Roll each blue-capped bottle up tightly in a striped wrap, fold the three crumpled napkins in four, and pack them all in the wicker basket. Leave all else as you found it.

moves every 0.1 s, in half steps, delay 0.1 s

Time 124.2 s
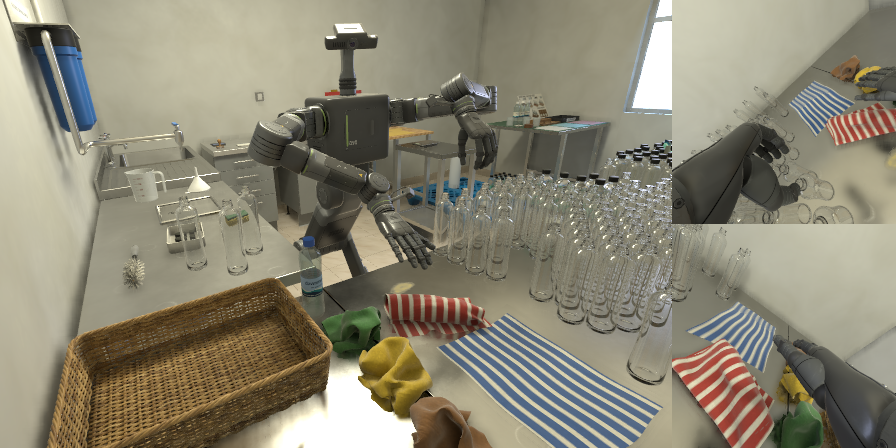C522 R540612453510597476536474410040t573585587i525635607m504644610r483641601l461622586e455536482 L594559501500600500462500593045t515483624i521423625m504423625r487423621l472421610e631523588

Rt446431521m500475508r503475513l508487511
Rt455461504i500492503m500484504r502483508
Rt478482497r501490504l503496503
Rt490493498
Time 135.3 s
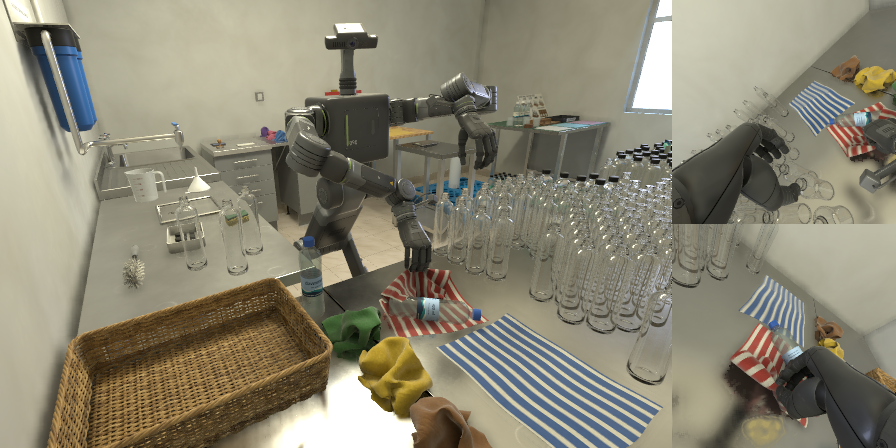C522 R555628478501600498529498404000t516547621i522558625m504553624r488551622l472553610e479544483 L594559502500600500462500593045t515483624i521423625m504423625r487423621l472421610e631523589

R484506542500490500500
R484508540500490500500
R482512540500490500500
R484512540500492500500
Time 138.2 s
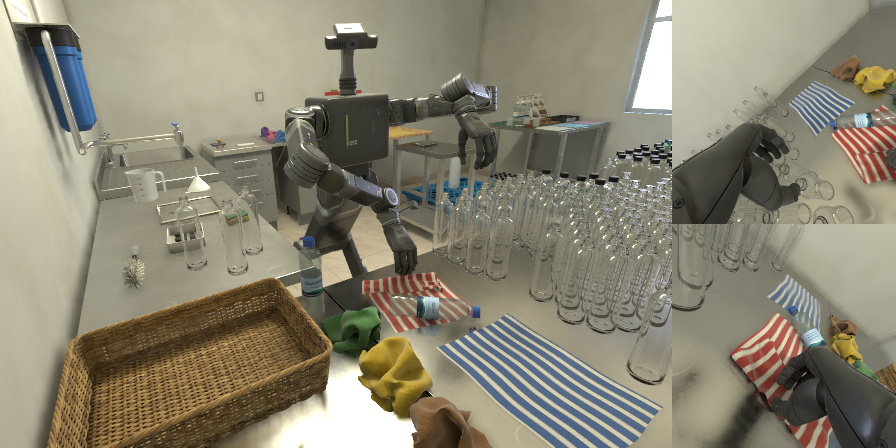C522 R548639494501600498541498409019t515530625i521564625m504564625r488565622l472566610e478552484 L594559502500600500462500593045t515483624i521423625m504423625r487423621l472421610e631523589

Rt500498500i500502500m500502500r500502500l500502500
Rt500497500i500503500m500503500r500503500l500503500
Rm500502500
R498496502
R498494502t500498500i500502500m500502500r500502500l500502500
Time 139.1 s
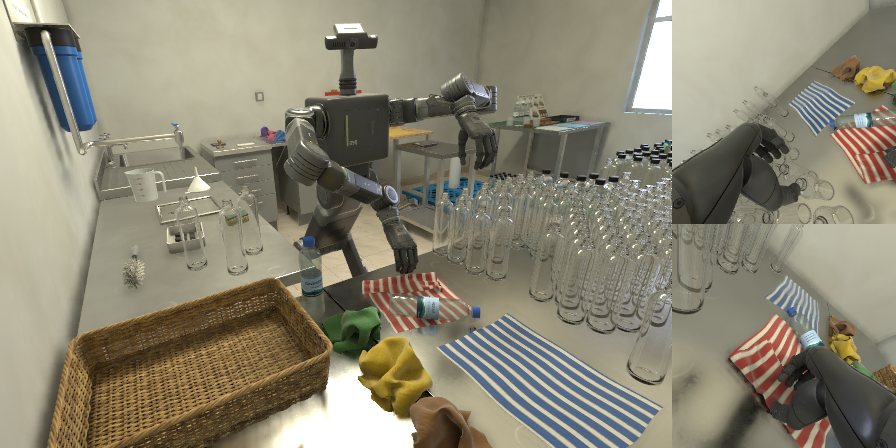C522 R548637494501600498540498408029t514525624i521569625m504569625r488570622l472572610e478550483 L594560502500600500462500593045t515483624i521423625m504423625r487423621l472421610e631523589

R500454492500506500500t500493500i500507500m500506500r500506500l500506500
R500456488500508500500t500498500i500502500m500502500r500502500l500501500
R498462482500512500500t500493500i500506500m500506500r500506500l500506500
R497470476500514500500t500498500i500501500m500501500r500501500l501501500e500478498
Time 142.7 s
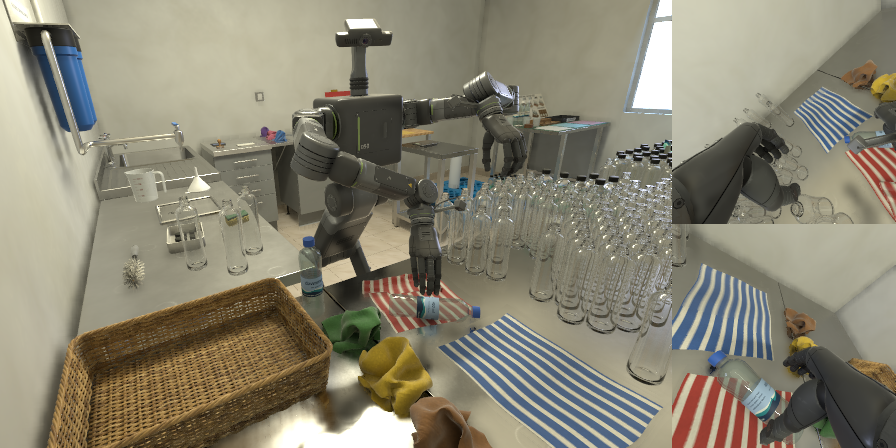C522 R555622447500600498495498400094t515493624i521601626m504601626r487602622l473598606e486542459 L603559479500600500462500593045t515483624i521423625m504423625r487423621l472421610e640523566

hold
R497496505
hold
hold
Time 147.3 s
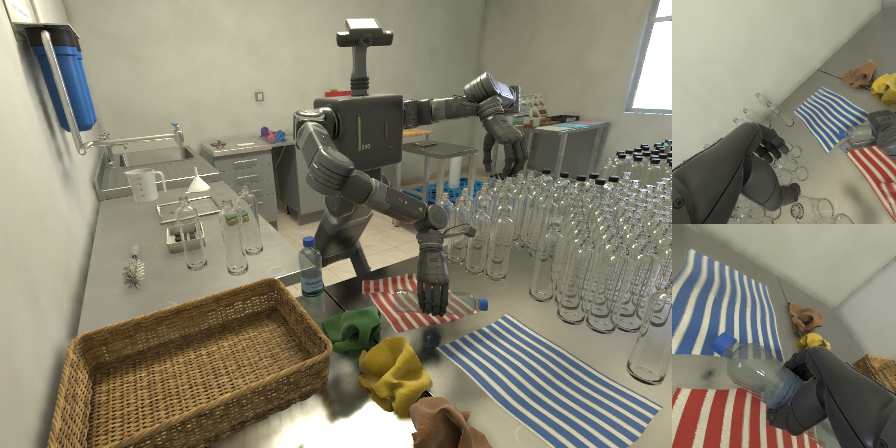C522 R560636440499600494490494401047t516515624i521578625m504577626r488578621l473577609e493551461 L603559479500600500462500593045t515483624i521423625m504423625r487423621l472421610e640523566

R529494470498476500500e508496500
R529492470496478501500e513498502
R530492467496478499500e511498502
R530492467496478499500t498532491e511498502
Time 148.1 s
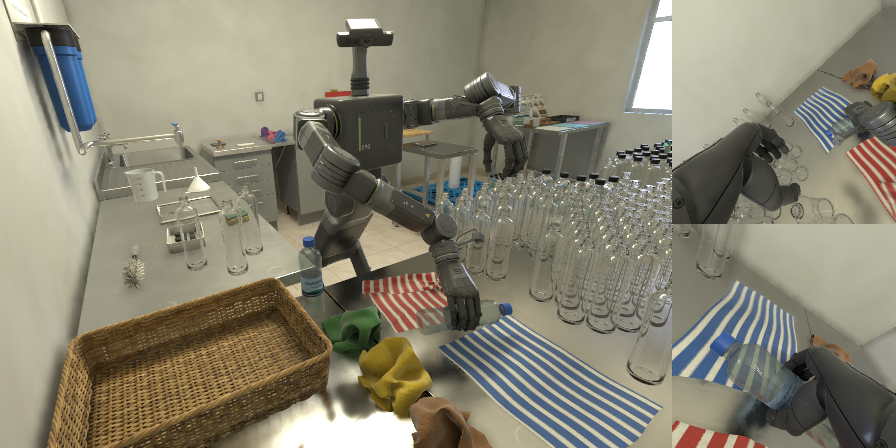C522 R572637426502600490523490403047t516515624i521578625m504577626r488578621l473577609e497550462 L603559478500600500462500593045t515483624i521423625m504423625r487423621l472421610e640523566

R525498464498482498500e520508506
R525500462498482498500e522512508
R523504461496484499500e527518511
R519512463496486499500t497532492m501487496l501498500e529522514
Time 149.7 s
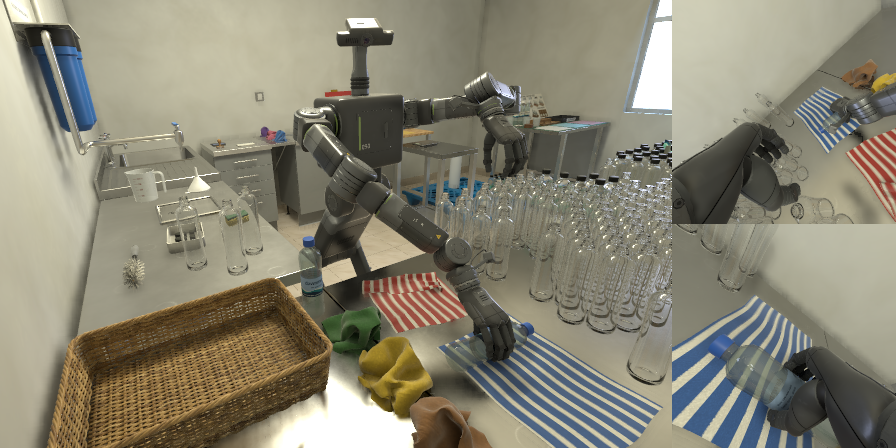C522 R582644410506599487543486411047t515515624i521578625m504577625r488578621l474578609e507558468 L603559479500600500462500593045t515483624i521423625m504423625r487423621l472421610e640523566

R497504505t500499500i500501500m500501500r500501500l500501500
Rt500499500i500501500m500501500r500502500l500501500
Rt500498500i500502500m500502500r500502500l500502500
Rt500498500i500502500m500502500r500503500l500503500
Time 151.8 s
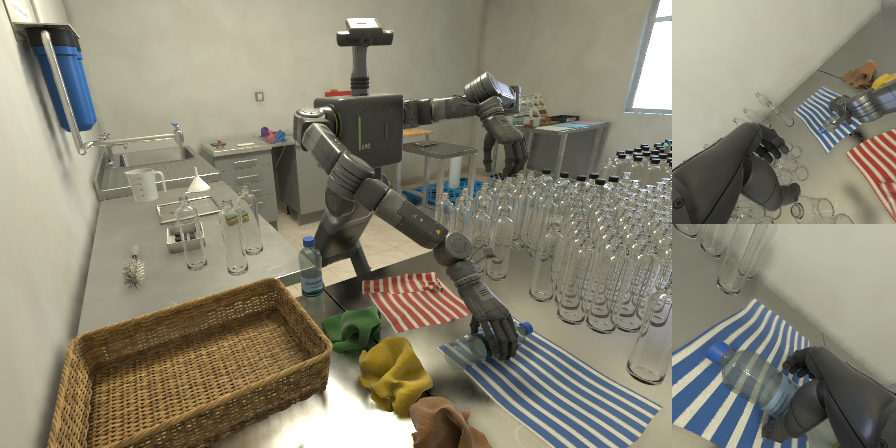C522 R582639410506599487543486411083t515498624i521596625m504596625r487596622l472597606e506556467 L603559479500600500462500593045t515483624i521423625m504423625r487423621l472421610e640523566

R495434507t500502500i500497500m500497500r500497500e482450481
R482438514502504500500t501504501m500499500l500498501e469452480
R467450521504504499500t501511501i500494501m500497500r500496500l500496502
R449466522505504497500t500503500i500497500m500497500l500499501
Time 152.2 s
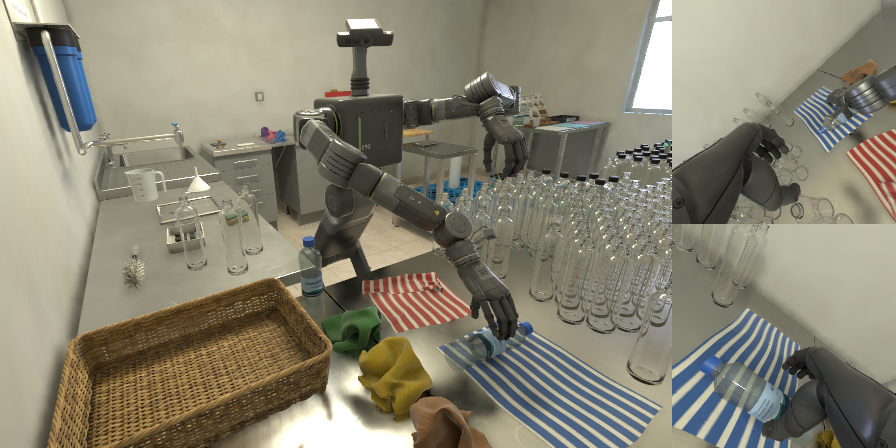C522 R580627412506599488541486410078t515501625i521593625m504594625r487594622l472596607e501547463 L604560479500600500462500593045t515483624i521423625m504423625r487423621l472421610e640523566

R439480522505504497500t500504500i500496500m500498500r500496500l500496502
R433488524507504496500t500497499i500500499m500498500r500498500l500498501
R433490524508504498500t500501499i500498500m500495500r500497500l500496501e437482490
R435490523508504498500t500499500i500499500m500499500e440482494
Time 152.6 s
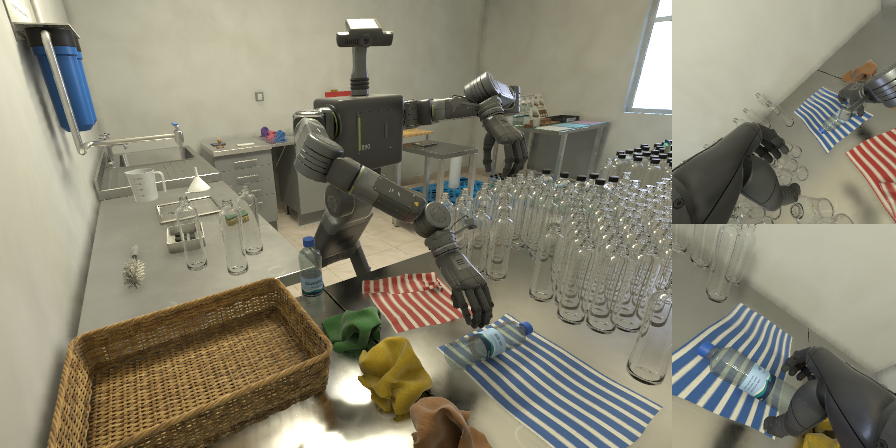C522 R568624416508599491539489408071t515504625i521589625m504591625r488590622l472592608e488542459 L603559479500600500462500593045t515483624i521423625m504423625r487423621l472421610e640523566

R436492525505504497500t500507500i500494500m500498500r500496500l500497501e438484496
R435494530505502497500t500502500i500498500m500498500r500498500
R435494532507502496500t500503500i500498500m500498500r500496500l500497500
R437494533t500513499i500493500m500494499l500497500
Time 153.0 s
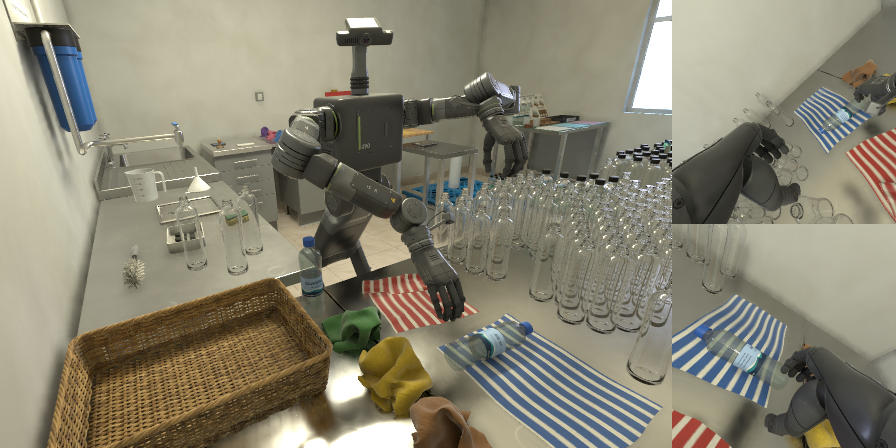C522 R556622421510599495536492407064t515508625i521585625m504588625r488587622l473588609e474539458 L603560479500600500462500593045t515483624i521423625m504423625r487423621l472421610e640523566

R440498537506502499500t500504500i500496500m500496500r500496500l500497500
R445502542506500499500t500501500m500495500r500497500l500498500
R450508545505500497500t500502500i500497500m500498500r500496500l500496500
R455520548505500497500t500501500i500498500m500498500r500498500l500499500e459508510
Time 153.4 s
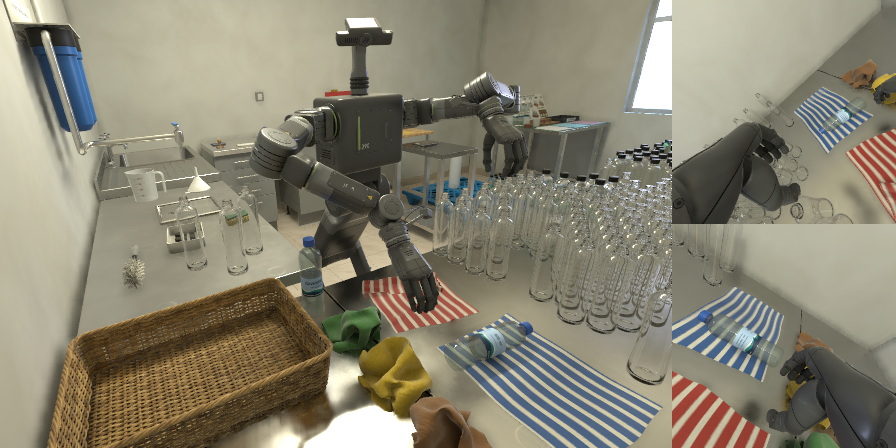C522 R544622429512599499535495407054t515513625i521581625m504582625r488582622l473584609e461539459 L603559478500600500462500593045t515483624i521423625m504423625r487423621l472421610e640523566

R459530547t500502500r500497500l500497500e465510509
R466532544504498499500t500510499i500495500m500496500
R471532538t500501500i500498500m500496500r500498500l500497500
R480524531502500498500t500504500i500497500m500498500
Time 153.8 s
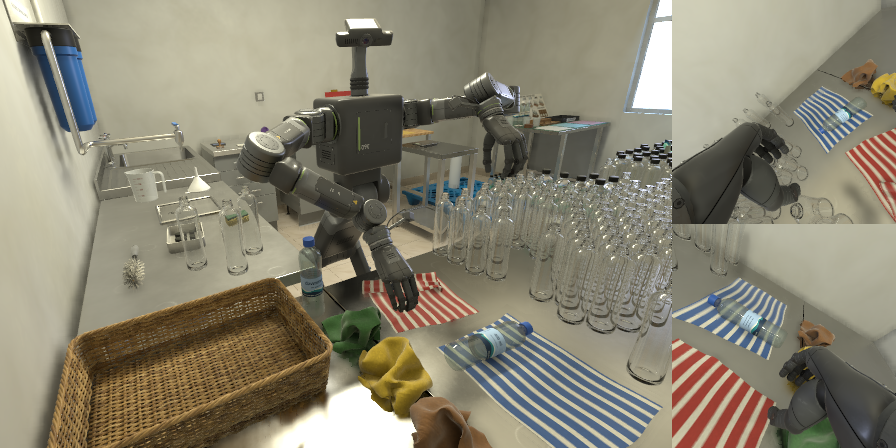C522 R536628438513599502536497407043t515520624i521577625m504579625r488579622l473581609e453541462 L603560478500600500462500593045t515483624i521423625m504423625r487423621l472421610e640524566

R487518525t500496500i500501500m500499500r500499500
R493508516502500500500
hold
R500498502
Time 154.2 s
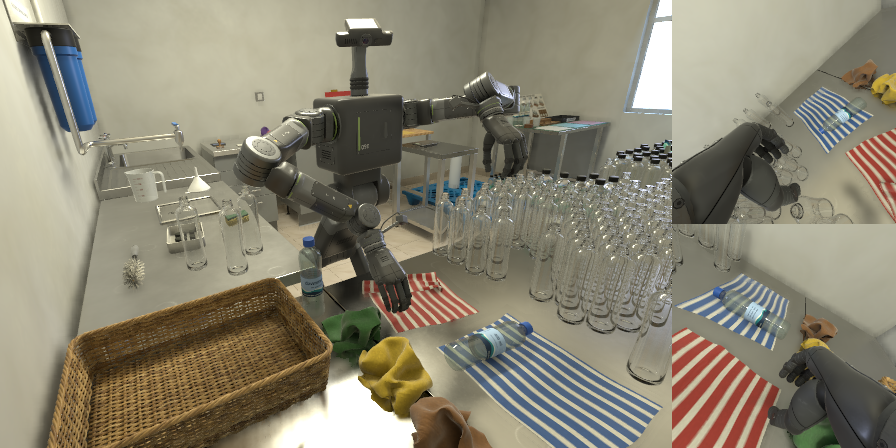C522 R534632442514599503535497407045t515517624i521577625m504578625r488578622l473580609e450544463 L603559478500600500462500593045t515483624i521423625m504423625r487423621l472421610e640523566

hold
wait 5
L500502500
L496522489500498502500
L487560468501496504500e486514472
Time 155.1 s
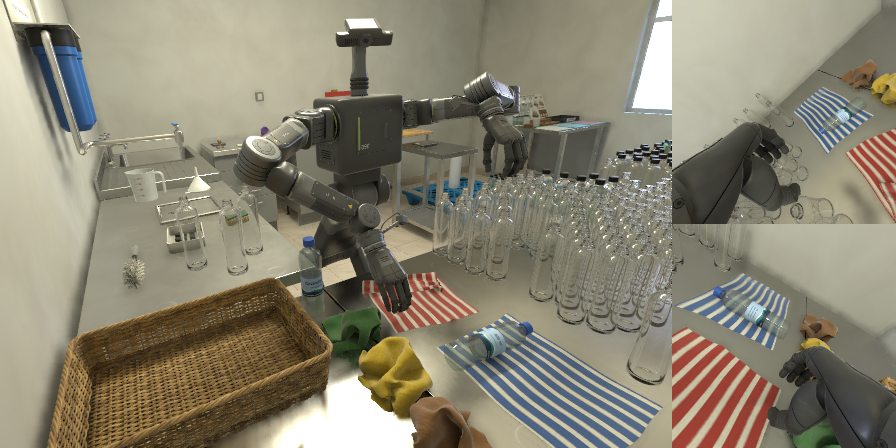C522 R534632441514599503536498407046t515517624i521577625m504578625r488578622l473580609e450544463 L603560478500600500462500593045t515483624i521423625m504423625r487423621l472421610e640523565

L479604447501494504500e474526450
R500500502 L468642435501492504500e463536438
L460674433500492502500e450552426
L454690442500496498500e439560422
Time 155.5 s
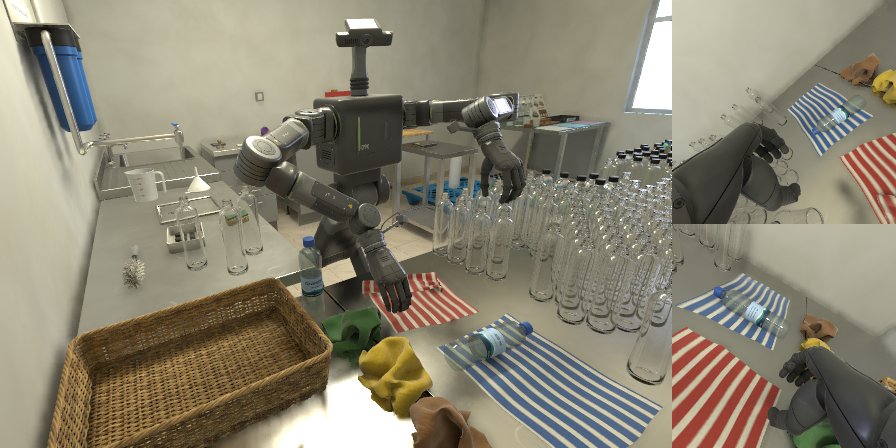C522 R534632441514599503536498407046t515517624i521577625m504578625r488578622l473580609e450544463 L599578469497600501459498591045t515483624i521423625m504423625r487423621l472421610e635528557

L448690455497502496500e435564430
L447674472495506495500e435560440
L452646483493510495500e439552451
L462612491493510497500e450542463
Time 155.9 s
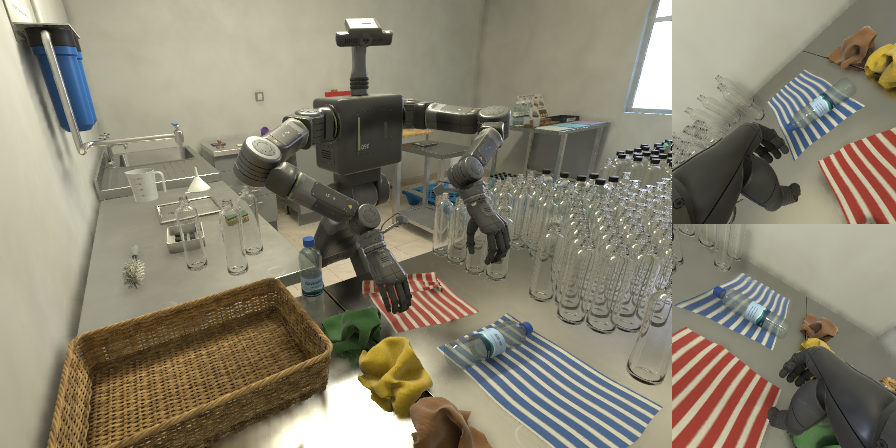C522 R534632441514599503535498407046t515517624i521577625m504578625r488578622l473580609e450543463 L589615459499600501459498591045t515483624i521423625m504423625r487423621l472421610e623540543

L475566497496508499500e467526478
L486532503498504498500
hold
hold
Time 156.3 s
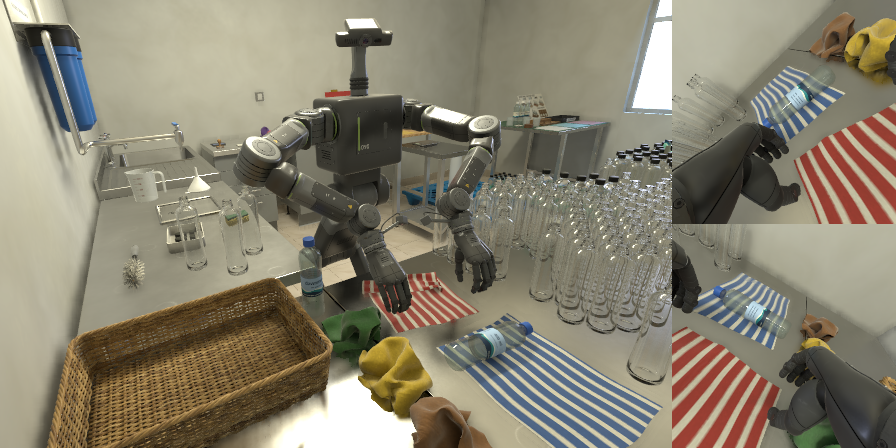C522 R534632441514599503536498407046t515517624i521577625m504578625r488578622l473580609e451544463 L584632457501600499464501593045t515483624i521423625m504423625r487423621l472421610e616546538

hold
hold
hold
R500496502 L502498502
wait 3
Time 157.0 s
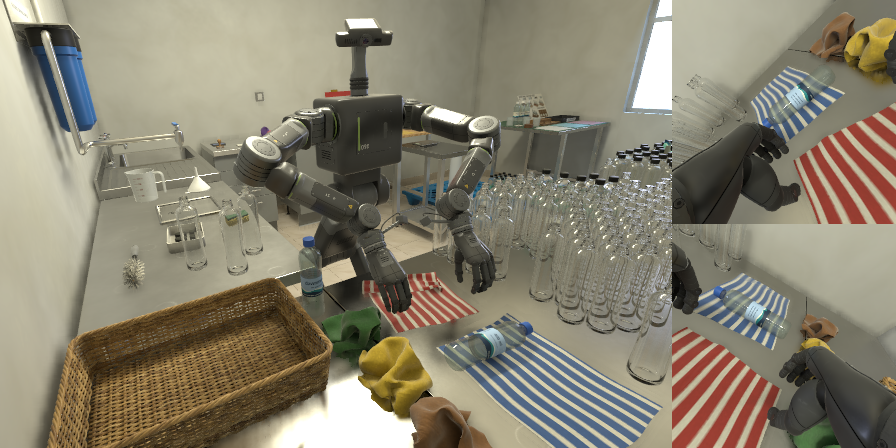C522 R534632441514599503536498407046t515517624i521577625m504578625r488578622l473580609e451544463 L584632457501600499464502593045t515483624i521423625m504423625r487423621l472421610e616546538

R500508502 L500508502
R500520502 L500518502e496526503
R501530504 L500530502e498542509
R500534502 L500534502
R501536504 L500538502
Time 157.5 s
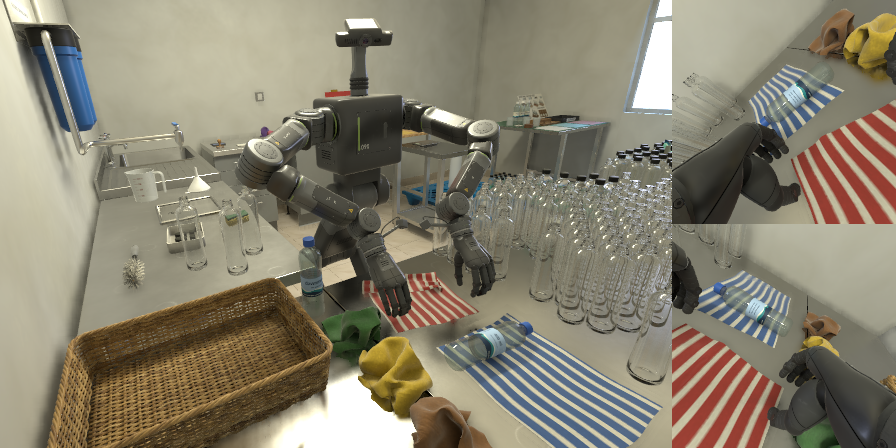C522 R534636441514599503536498407046t515517624i521577625m504578625r488578622l473580609e452546463 L584635457501600499464501593045t515483624i521423625m504423625r487423621l472421610e616551539

R500536502e516518499 L498536502
R501532504 L501532504
R500524502 L501524504
R498514502 L501514504
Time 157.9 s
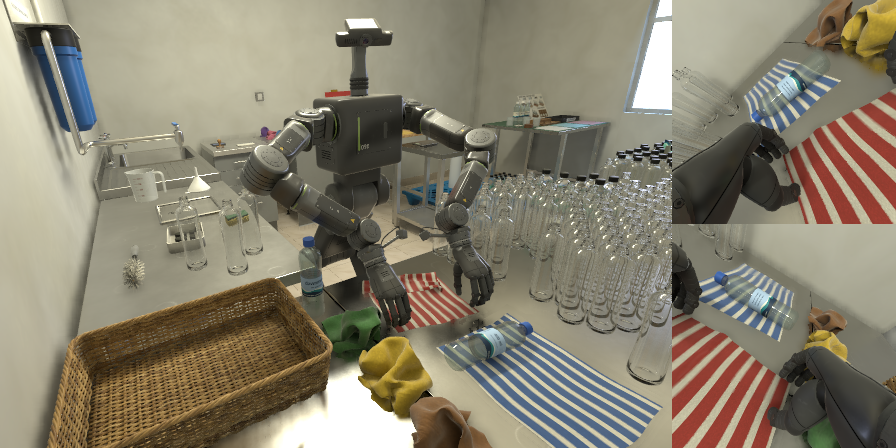C522 R534643441514599503536498407046t515517624i521577625m504578625r488578622l473580609e454549462 L584643457501600499464501593045t515483624i521423625m504423625r487423621l472421610e613556539

R500504502
hold
hold
hold
R500504502 L500506502
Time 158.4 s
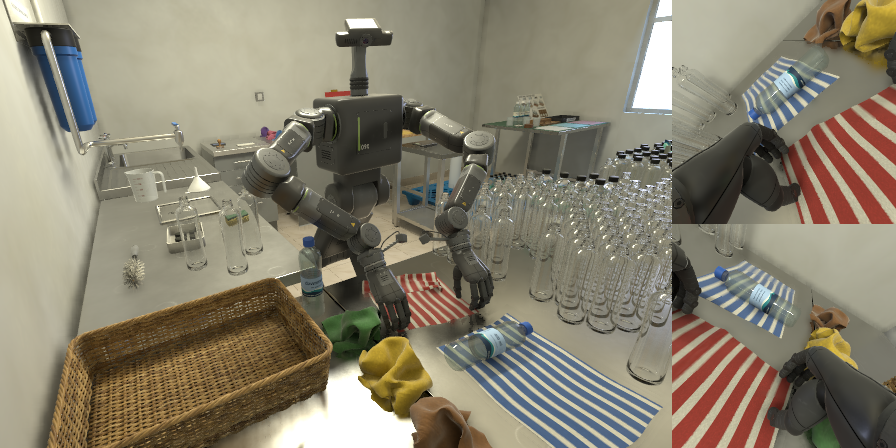C522 R534645441514599503536498407046t515517624i521577625m504578625r488578622l473580609e455551463 L584645457501600499464502593045t515483624i521423625m504423625r487423621l472421610e613558539

R501510504t500502500i500498500m500498500r500497500l499498500 L500512502t500498500i500502500m500503500r500502500l500501500
R501510504t500504500m500499500 L499512504t500495500m500501500l500502500
R497506507t501512499i500494500m500498500r500495500l500495500 L499506506498500500500t500498500m500502500l500501500
Rt502522495i500489498m500495499r500495500l500495500 Lt501496500i500502500r500505500l500505500
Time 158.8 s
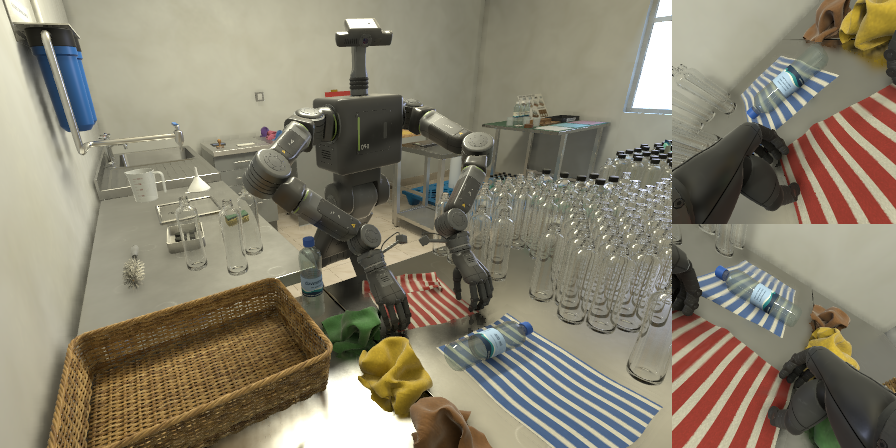C522 R534646442514599503536497407042t515519624i521575625m504576625r488575622l472578609e455552463 L584646457501600498464502593042t515482624i521425625m504424625r487425621l472422610e612559539

R497506505t502527492i500485496m500491498r500495500l500495500 L501506506t502485497i500507499m500504499r500505500l501506500
Rt501521493i500487497m500491499r500495500l500495500 Lt502475494i500512498m500507499r500504500
R497504507i500492498m500493499r500494500l500494500 L501506506t502474492i499514497m500508498r500503500l500504500
R498504509t500505500i499495500m500494500r500493500l500494500 L499502506t502482495i499511498m500508499r500505500l500505500
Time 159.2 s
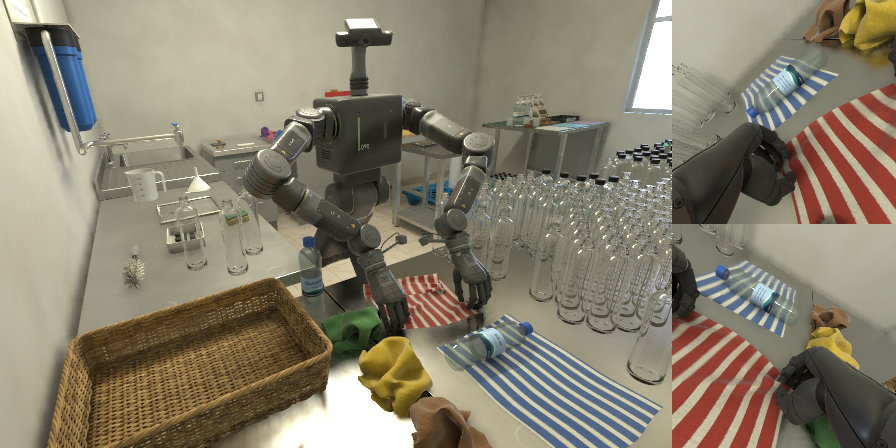C522 R534647442514599502536497407002t517546617i521560622m504567623r488571622l472571609e455552463 L584647458501600498464502593016t516463620i521435624m504430624r487430621l473428610e613559539

R496504511t500504500i499494499m500495500r500493500l500494500 L498500509t501490497i500508498m500507499r500506500l500506500
R496504511t501505499i500493499m500496500r500493500l500495500 L498500509i500506499m500506500r500506500l500506500
Rt501506498i500492498m500496500r500494500l500495500 Lt500494498i500508498m500505499r500506500l500505500
R498504509m500496500r500495500 L499500506t500494498i500509498m500504500l500504500
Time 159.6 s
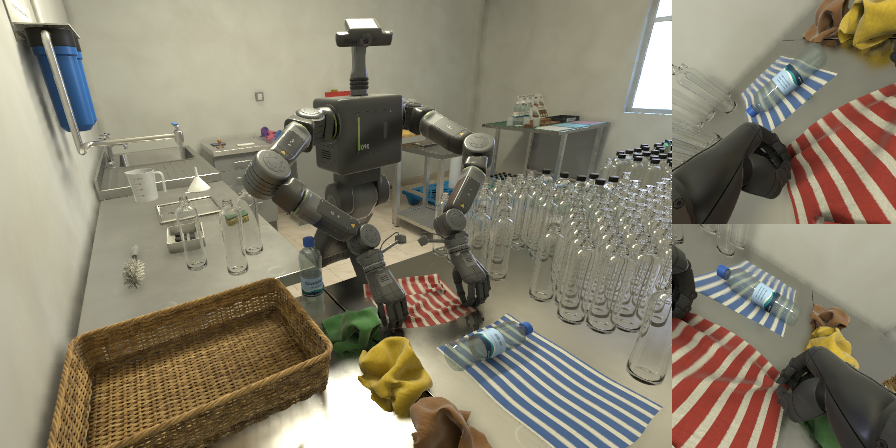C522 R534647443514599502536497407000t517546619i521559624m504562623r488563621l472564609e455552463 L583647459501600498464503593000t517452617i521440623m504439623r487437621l472435610e613560540

R498504509t501508497i499491497m500496499r500496500l500497500 L499500506t500493498i500509498m500503500r500504500l500504500
R496504509t501510496i499489496m500496499 L500502508t500492497i500511497m500503500r500503500
R496504509t501511495i500488496m500495499l500498500 Lt501491497i499511497m500504500r500503500l500503500
R498504509t501511495r500498501 L499502506t502491496i499512496r500503500l500503500
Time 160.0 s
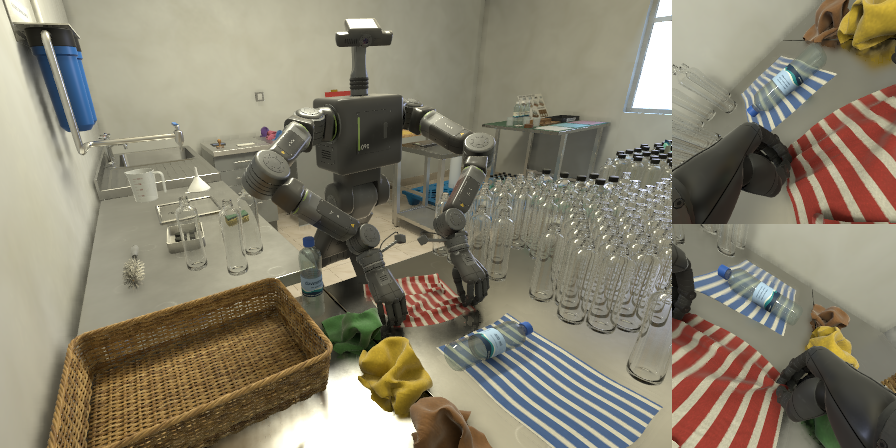C522 R533647443514599502536497407000t517547619i520559624m504560623r488558621l473560609e455552463 L583647459501600497464503593000t516450618i521443624m504443623r487442621l472439610e614560540

R498504509t501512495i500487496l500498500 L499502506t502491496m500504499r500503500l500503500
Rt501512495m500497500 Lt502491497i499512496r500503500l500503500
Rt501513494i499487495m500496499r500498500l500498500 Lt502493497i499511496
Rt501513494i499486495r500497500l500498500 Lt502494498i500510497m501502500r500502500l500502500
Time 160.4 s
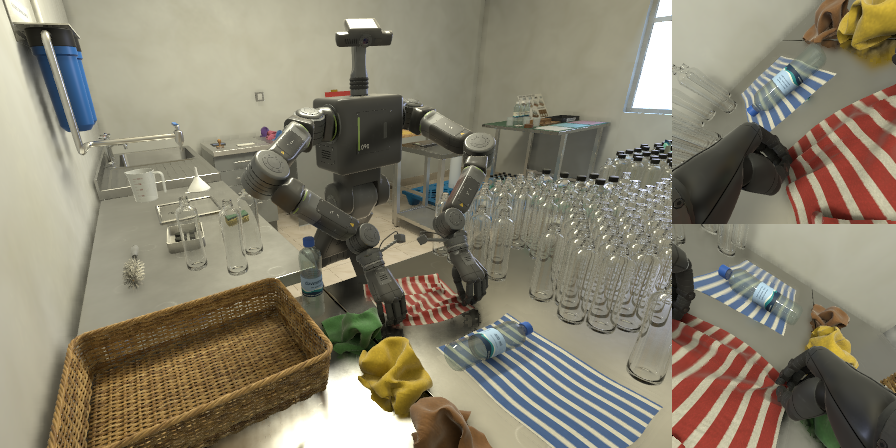C522 R533646444514599502536497407000t517547620i522559625m504557623r488557622l473558609e454552463 L583647459501600497464503593000t515449618i520443624m504445623r487445621l472443610e614560540

Rt501514494m501496499 Lt502490495i500513495m501504499r500502500l500502500
Ri498485495 L501504506
Rr500499500l500499500 Lt502489495i499513495m500505498
Rt501515493i498484494m500496499r500498500l500498500 Lr500501500
Lt502488495i498513495l500501500
Rm500495499 Li498514495r500501500
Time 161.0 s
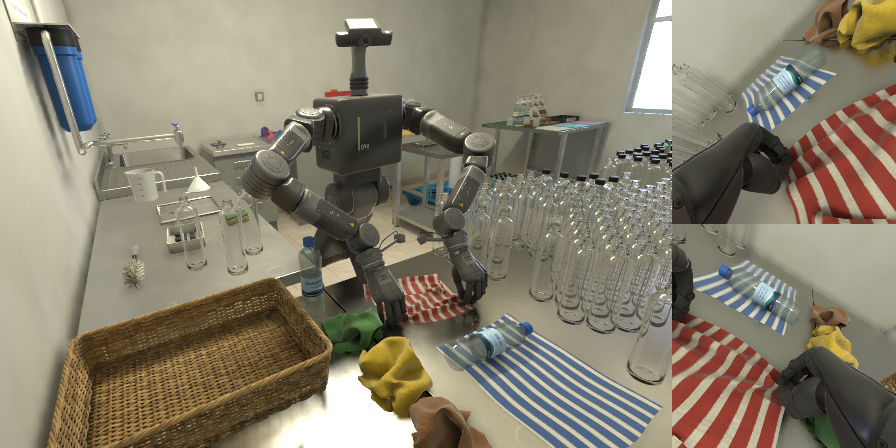C522 R533647444514599502536497407000t516547620i521559625m504555623r488554621l473556609e454552463 L583647460501600497464503593000t516449619i522444625m504446624r487448621l472446610e614560540

Ri500483494 L501504504t503488494r500501500
Rt502516492 Lm500505498r500501500l501501499
Rr500499500l500499500 Lt503487493i499515494r500501500
Rt501517492i498483493m500496498 Ll500501500
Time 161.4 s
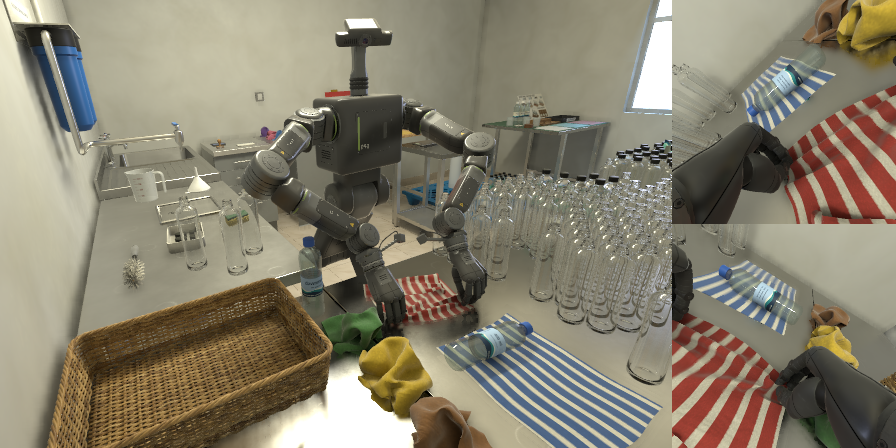C522 R533646444514599502536497407000t517547621i522558626m504554624r488553621l473554609e454552463 L583646460501600497464503593000t515449619i521444625m504447624r487449621l472447609e614560540

Lm501505498r500501500
Li500515494
hold
Rm501496499
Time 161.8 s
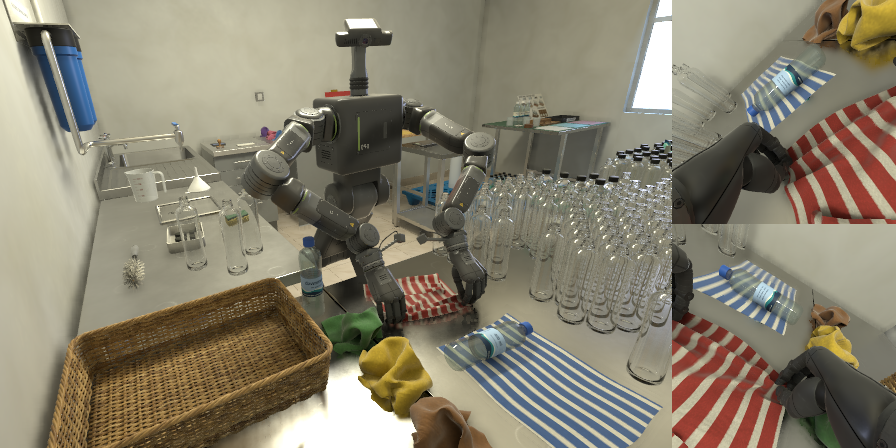C522 R533647444514599502536497407000t517547621i522558626m504554623r488552621l473554609e454552463 L583646460501600497464503593000t514449619i521445625m504448623r487450622l472448609e614560540

hold
hold
R499494504 L499494504
R499482504 L499480504e505482497
R499462504r500499500l500499500 L497462505e512470498
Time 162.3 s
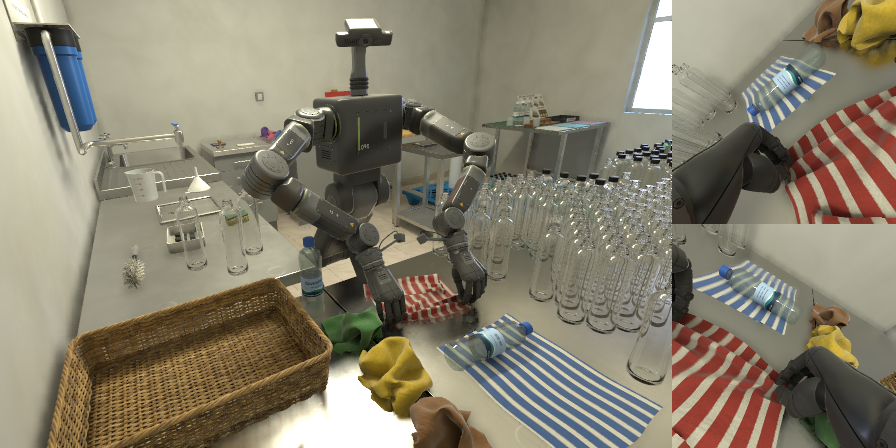C522 R533646444514599503536498407000t517547621i522558626m504554624r488552621l473554609e454552463 L583646460501600498464502593000t515449619i521445625m504448624r487450621l472448609e614559541

R499446504t500511496i499486495m500497499e485468499 L497448507e516464499
R497438507t499503499i499491497m500499500e484462499 L496436511e519460502
R498432511i499490497 L495430513e519456502
R496432513t499504499 L495430517e519456504
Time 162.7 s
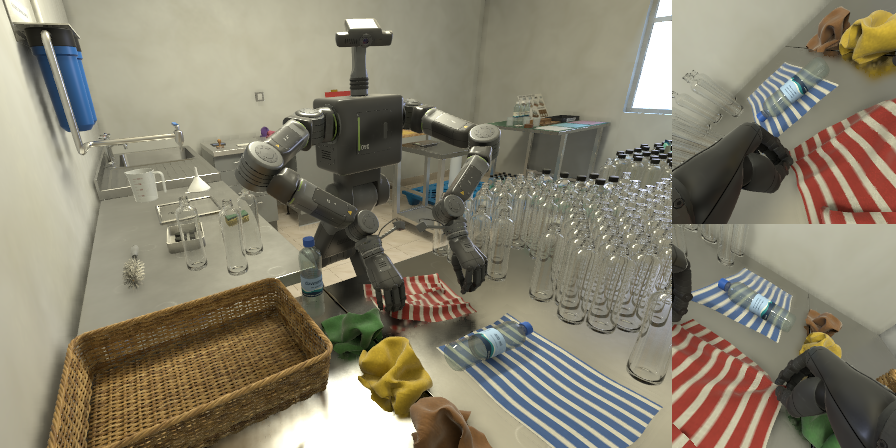C522 R533636445514599503535498407000t517547621i522559626m504554624r488551621l473553609e451547463 L582636461501600497464503593000t515449619i521445625m504448624r487450621l472448609e617553541

R495432517498500500500 L494434520500500498500t500508505i500505500m500502502r500503500l500503500e522458510
R492432520 L492432522r500499500l500499500e518458507
R491432524r500499500l500499500 L491432526498500500500t501508504i499503499m500499501e518458509
R491434524498500498500t500508497i498488496m500498499 L491432528498500500500t502493497i498511496m500503498
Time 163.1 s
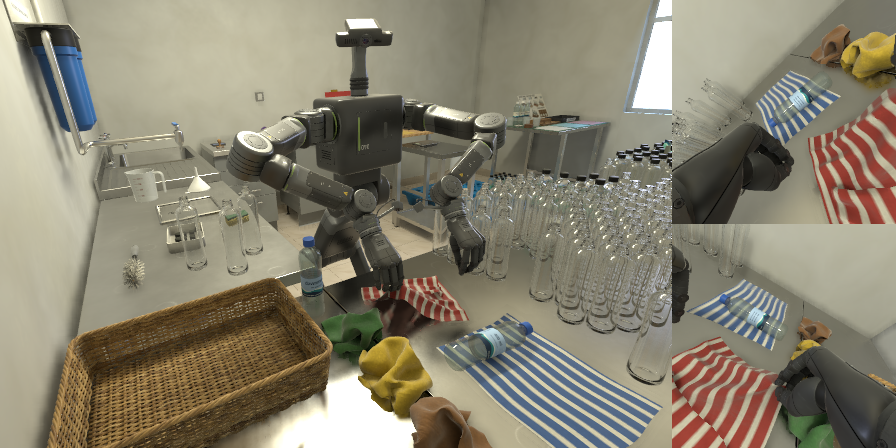C522 R531623448514599502535497407000t517546622i522558626m504554624r488551621l473553609e446540464 L581622465502600497464503593000t515453622i522445627m504450626r487451621l472448609e621544542

R493438524t500512495i498486495m500496499 L493438528t501499500i499508498m500502499
R495460517 L495462517t501502501i500506498m500501499
Rt500509496i499487495m501497499 L500484508500500500500t500503501
Rt500506498i499489496m501498499l500499500 Li500504498m500501500
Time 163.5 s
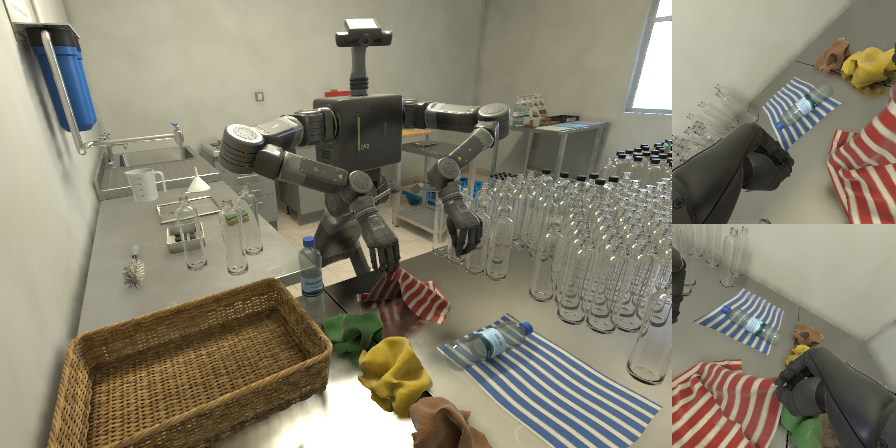C522 R530613452515599501535495407000t516547622i521558626m504553625r488550621l473552609e441536466 L579613469502600496464504593000t515454623i522447626m504450625r487449621l472447609e625537544

Rr500499500
hold
Lt500500499m500500499
Li500501500
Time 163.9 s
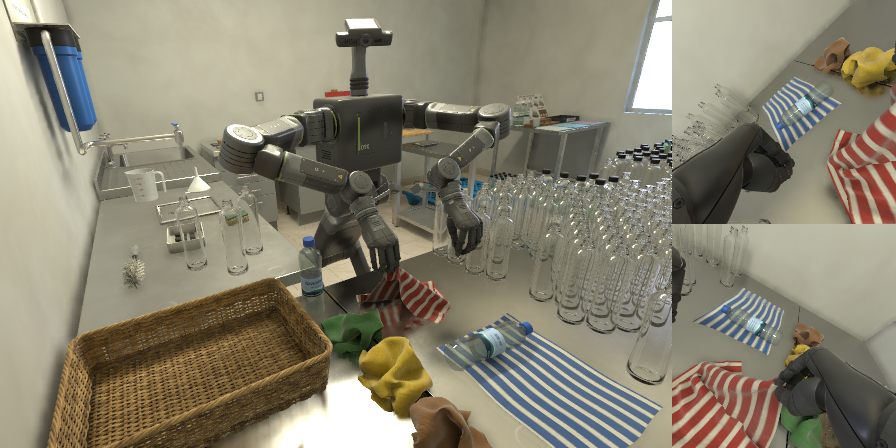C522 R530613451515599501535496407000t517546622i521558626m504553625r488549621l473551609e441536466 L579613469501600496464504593000t514456623i522449626m504450625r487449621l472447609e625537544

Lt500499499
L500498502500502500500
L498502498500508500500t500502500i500498500m500498500r500498500l500499500
L495506495500514500500t500506501i501496500m500495501r500496500l500496500
